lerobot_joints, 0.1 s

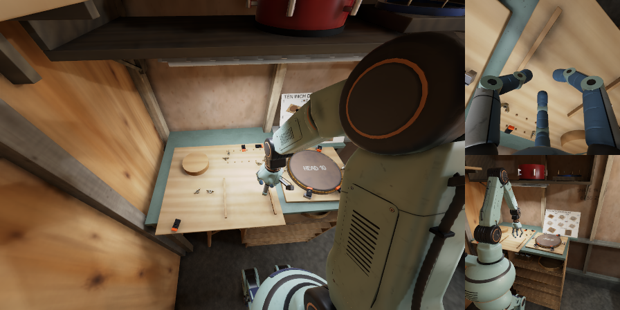R joints -4 18 126 -2 29 -89, 369 26 94, 0 -1 -100, -9 100 -1, 36, tips 0 -26 147, 23 13 146, -22 13 147. Torso joints 281. Base. Head -5 50. Camera 49 203 707, 64 -6 -77, -9 -100 0
{"j1.pos": -4.2, "j2.pos": 17.7, "j3.pos": 125.8, "j4.pos": -2.2, "j5.pos": 29.2, "j6.pos": -89.1, "grip.pos": 25, "thumb_x.pos": 0.0, "thumb_y.pos": -25.6, "thumb_z.pos": 146.6, "index_x.pos": 22.6, "index_y.pos": 12.9, "index_z.pos": 146.3, "middle_x.pos": -22.3, "middle_y.pos": 12.9, "middle_z.pos": 146.6, "t1.pos": 281.2, "forward.pos": 0.0, "left.pos": 0.0, "turn_left.pos": 0.0, "pan.pos": -5.0, "tilt.pos": 50.0}

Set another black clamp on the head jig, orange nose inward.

{"j1.pos": -13.0, "j2.pos": 18.1, "j3.pos": 125.5, "j4.pos": -3.3, "j5.pos": 29.7, "j6.pos": -92.4, "grip.pos": 25, "thumb_x.pos": 0.0, "thumb_y.pos": -25.7, "thumb_z.pos": 146.7, "index_x.pos": 22.7, "index_y.pos": 12.9, "index_z.pos": 146.2, "middle_x.pos": -21.7, "middle_y.pos": 12.9, "middle_z.pos": 146.5, "t1.pos": 281.2, "forward.pos": 0.0, "left.pos": -0.2, "turn_left.pos": 0.0, "pan.pos": -4.9, "tilt.pos": 50.0}
